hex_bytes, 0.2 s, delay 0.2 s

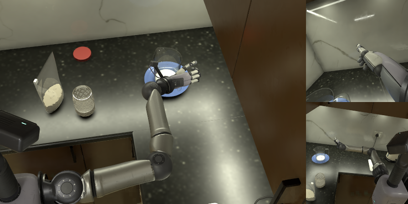R 140 1263 1095, 21 42 88, 97 -16 -16, 0, tips 54 80 67, 19 67 88, 4 71 93, -11 66 89. Camera 1490, 1 80 60, 100 -1 0

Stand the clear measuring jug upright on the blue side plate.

done
